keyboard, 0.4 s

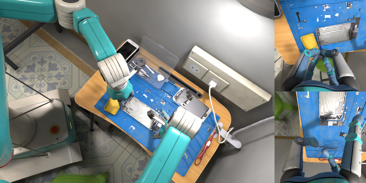R 142 704 105, 0 100 0, 99 0 16, 16, tips 0 -15 111, 93 0 111, 0 14 111, -95 0 110. L -22 686 240, 9 100 -4, 100 -9 2, 3, tips 0 8 123, 8 0 123, 0 -8 123, -9 0 124. Base. Camera 785, 4 93 36, 100 -5 0

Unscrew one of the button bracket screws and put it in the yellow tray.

L> a1 w3 i5 e49 l2 x3
